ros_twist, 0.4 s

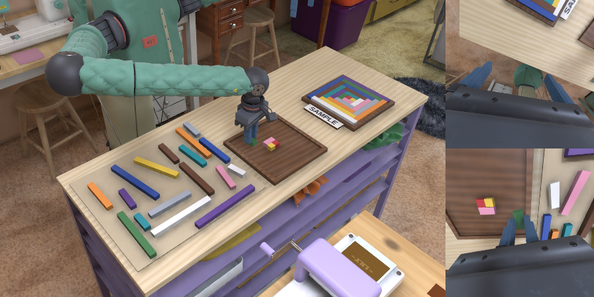R 786 -206 84, 0 0 -100, 1 -100 0, 19. L 630 303 291, 0 0 -100, 0 -100 0, 110. Camera 1384 -1062 983, -47 57 -67, 77 64 0

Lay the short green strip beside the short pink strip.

right_twist: {linear: {x: 0.064, y: 0.204, z: -0.004}, angular: {x: -0.01, y: 0.01, z: -0.43}}
right_gripper: {position: 0.015}
left_twist: {linear: {x: 0.000, y: 0.002, z: -0.001}, angular: {x: -0.01, y: 0.00, z: 0.00}}
left_gripper: {position: 0.110}
